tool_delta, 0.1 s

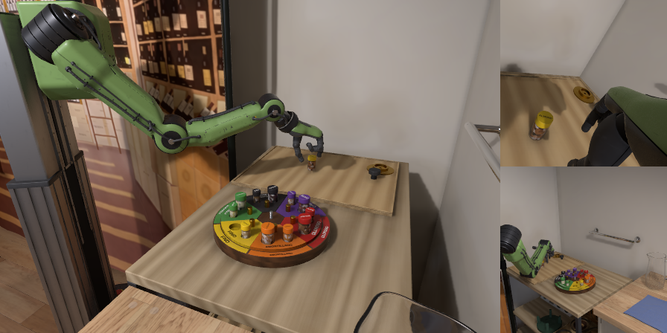R 185 356 936, 17 98 12, 97 -19 18, 27, tips 15 18 125, 15 76 126, 6 43 74, -10 40 66. Base. Camera 444, -1 38 92, 100 2 0

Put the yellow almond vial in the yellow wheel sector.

R517511505505492484500t500499500i500500500m500500500r500500500 B500500500
